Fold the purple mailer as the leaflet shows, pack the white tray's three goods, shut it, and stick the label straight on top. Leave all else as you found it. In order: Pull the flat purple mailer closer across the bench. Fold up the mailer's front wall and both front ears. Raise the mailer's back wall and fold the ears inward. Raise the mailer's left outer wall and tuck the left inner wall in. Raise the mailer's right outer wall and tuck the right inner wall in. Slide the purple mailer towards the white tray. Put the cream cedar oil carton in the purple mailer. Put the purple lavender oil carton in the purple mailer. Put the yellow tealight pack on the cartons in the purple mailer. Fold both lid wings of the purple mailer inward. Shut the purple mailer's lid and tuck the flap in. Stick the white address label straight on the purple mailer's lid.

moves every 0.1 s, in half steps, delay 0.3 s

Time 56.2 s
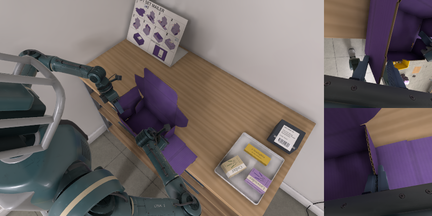C557 R500737359539584537568500427003e515688273 L442716387530592474559460430040e352659417

L450504499502492482500
L441512516500492479500
L440522541495494477500
L441530560490494477500
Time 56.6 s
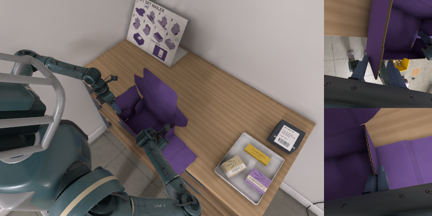C557 R500737359539584537568500427003e515688273 L436716387538590477559457431052e342657414

R500502500 L442536569488494478500
L443536571488494478500
L443536571488494478500
L446532568490494480500
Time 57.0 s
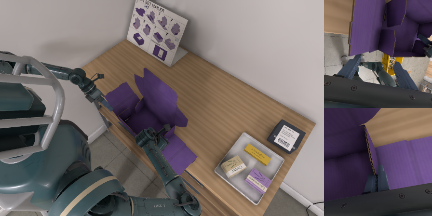C557 R500737359540584537568500427003e515688273 L422723399555579474553442438075e324651406

L465520542494496487500
hold
L501500499
hold
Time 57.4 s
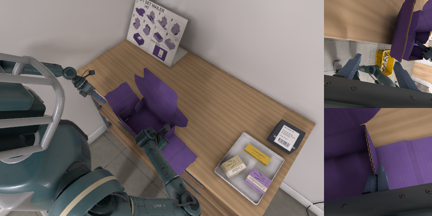C557 R500737359539584537568500427003e515688273 L413728410565570471548433444075e319649402

L504498496501500501460
R500504500 L522484474508500509460
R500506500 L542466451516500518460
R500510500 L554454437522500524500
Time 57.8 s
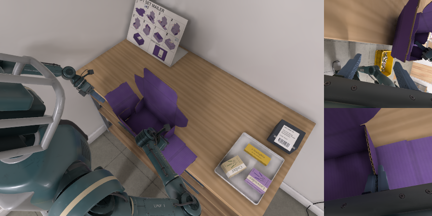C557 R500737359540584537568500427003e515688273 L413727410564571472549434443066e319649402

R500512500 L558452439523498525500
R500514500 L563458451523496525500
L568466465522496524500e591534550
L579480485519498524500e616536554
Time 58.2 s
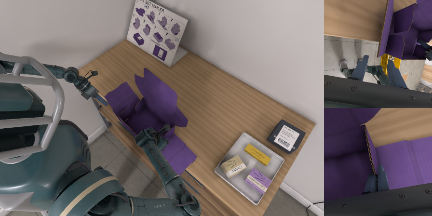C557 R500737359540584537568500427003e515688273 L423719398553583482557449435034e323650405

L586494505519498524500e634532549
L592506521517500522500
L595512530517500522500
L598514533517500522500
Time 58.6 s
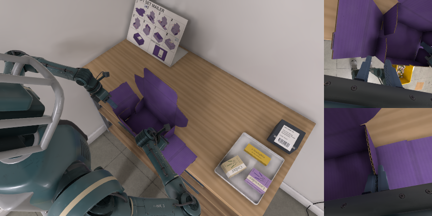C557 R500737359539584537568500427003e515688273 L441715395536593497566473430030e346658416

L598516533516500521500
L567542526511502515500
L526572517e536524489
L485566525e486518497
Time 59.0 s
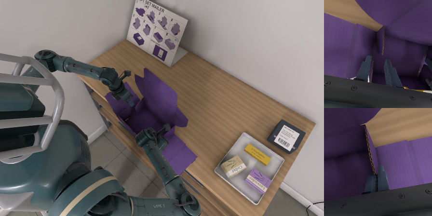C557 R500737359539584537568500427003e515688273 L459717401523597507568489427030e375661418

L464534541
L469510537
L485500516
L494470497
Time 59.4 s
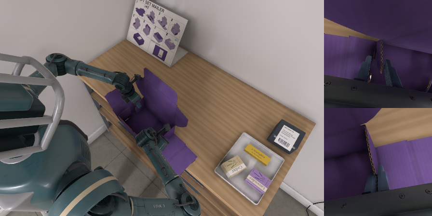C557 R500737359539584537568500427003e515689273 L459728407520598509568493427030e376664417

L489434488500498500529
L464436476495498491500
L431464463488500484500
L410486455483500478500
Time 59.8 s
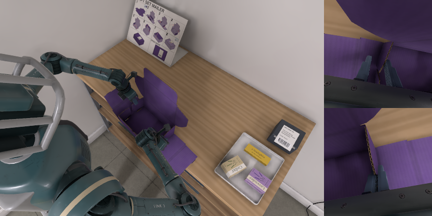C557 R500737359539584537568500427003e515689273 L456722408520597509568492427035e372662418

L409490453483498475500e365478477
L414494459483498475500
L416500471481500476500
L424516494478500476500
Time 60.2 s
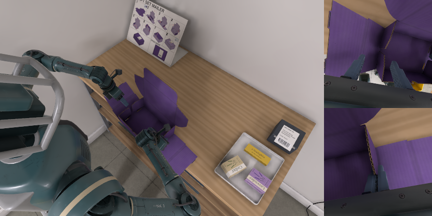C557 R500737359539584537568501427003e515688273 L440716399535594500566475429059e348658416

L434532520478500476500
L442544537478498479500
L447548546478498479500
L450548549481498479500
